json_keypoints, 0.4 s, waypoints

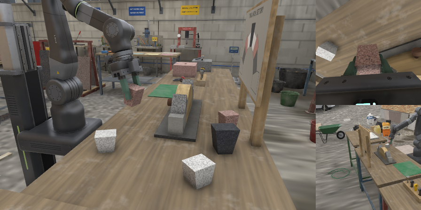R 429 -135 125, 26 -11 -96, 38 93 0, 50. Base. Camera 654 -828 333, -18 93 -32, 98 19 1
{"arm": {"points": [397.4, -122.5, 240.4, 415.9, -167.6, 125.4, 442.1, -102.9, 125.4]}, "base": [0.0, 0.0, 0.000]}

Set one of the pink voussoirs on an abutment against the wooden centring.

{"arm": {"points": [473.6, -109.0, 283.8, 460.4, -138.5, 164.4, 505.2, -98.9, 164.7]}, "base": [0.1, 0.2, 0.000]}
